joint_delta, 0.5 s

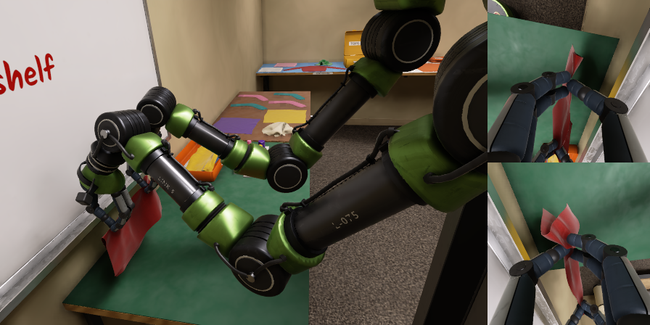R joints -15 34 94 -13 -87 -165, 677 -86 210, 4 0 -100, -100 8 -4, 0, tips 0 -7 143, 12 6 145, -12 8 145. L joints -17 34 94 -16 -88 -162, 673 69 208, 4 1 -100, 99 10 4, 0, tips 0 6 143, 12 -6 145, -12 -6 145. Torso joints 599. Base. Camera 250 513 614, 22 -86 -46, -97 -22 -6

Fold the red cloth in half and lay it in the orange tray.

R502499501502500499500t500503499i500498499m500498500 L498501498498500501500t500498500i500501500m500501500 B500483500
